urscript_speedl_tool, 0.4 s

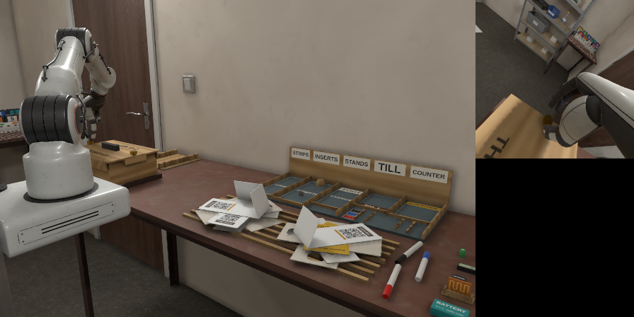R -677 300 1635, 0 100 1, -78 0 63, 42, tips 21 35 177, 34 98 178, 9 98 178, -14 57 94, -30 56 85. Base. Camera 470, 0 25 97, 100 2 0

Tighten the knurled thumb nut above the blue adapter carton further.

speedl(in_tool([0.000, -0.002, 0.026, 0.00, 0.00, 0.00]), a=5)
rq_move(176)
set_thumb([0.000, 0.000, 0.000])
set_index([0.000, 0.000, 0.000])
set_middle([0.000, 0.000, 0.000])
set_ring([0.000, 0.000, 0.000])
set_little([0.000, 0.000, 0.000])
set_base([0.000, 0.000, 0.000])
